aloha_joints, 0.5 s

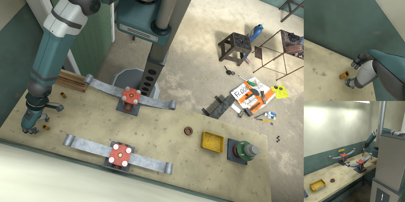R joints -67 80 56 7 0, 329 676 71, 0 0 -100, 39 92 0, 42, tips 15 18 125, 24 76 126, 6 75 125. Torso joints 824. Base. Camera -61 741 866, -9 -41 -91, -95 -24 21
[-1.171, 1.397, 0.980, 0.118, 0.004, 0.44, 0.015, 0.018, 0.125, 0.024, 0.076, 0.126, 0.006, 0.075, 0.125, 0.824, 0.000, 0.000, 0.000]

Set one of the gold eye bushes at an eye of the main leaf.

[-1.176, 1.426, 0.951, 0.119, 0.001, 0.36, 0.015, 0.022, 0.125, 0.024, 0.071, 0.126, 0.006, 0.071, 0.125, 0.824, 0.000, 0.000, 0.000]
